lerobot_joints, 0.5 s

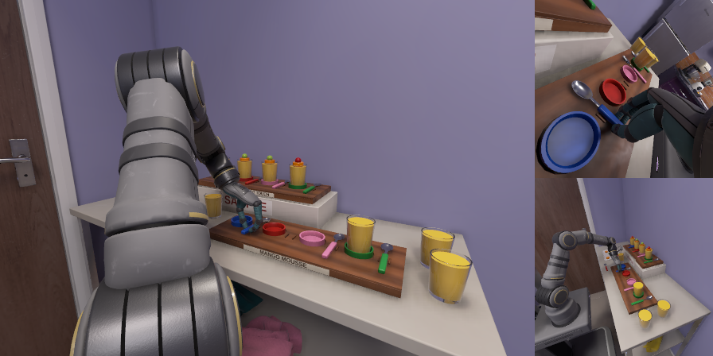R joints -52 32 -17 85 -21 87 131, 428 185 34, 0 0 -100, 1 -100 0, 8, tips 13 29 104, 19 49 105, 6 49 104. Torso joints 440. Base. Camera -40 -154 283, 83 51 -21, 52 -85 0
{"j1.pos": -51.7, "j2.pos": 31.9, "j3.pos": -16.7, "j4.pos": 85.0, "j5.pos": -21.1, "j6.pos": 87.1, "j7.pos": 130.6, "grip.pos": 10, "thumb_x.pos": 12.9, "thumb_y.pos": 28.7, "thumb_z.pos": 103.9, "index_x.pos": 19.4, "index_y.pos": 49.1, "index_z.pos": 105.2, "middle_x.pos": 5.7, "middle_y.pos": 48.9, "middle_z.pos": 104.5, "t1.pos": 439.7, "forward.pos": 0.0, "left.pos": 0.0, "turn_left.pos": 0.0}

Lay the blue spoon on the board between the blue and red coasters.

{"j1.pos": -51.6, "j2.pos": 31.9, "j3.pos": -16.7, "j4.pos": 85.3, "j5.pos": -20.8, "j6.pos": 86.5, "j7.pos": 130.6, "grip.pos": 0, "thumb_x.pos": 12.9, "thumb_y.pos": 29.2, "thumb_z.pos": 103.9, "index_x.pos": 19.4, "index_y.pos": 49.1, "index_z.pos": 105.2, "middle_x.pos": 5.6, "middle_y.pos": 49.0, "middle_z.pos": 104.5, "t1.pos": 439.7, "forward.pos": 0.0, "left.pos": 0.0, "turn_left.pos": 0.0}
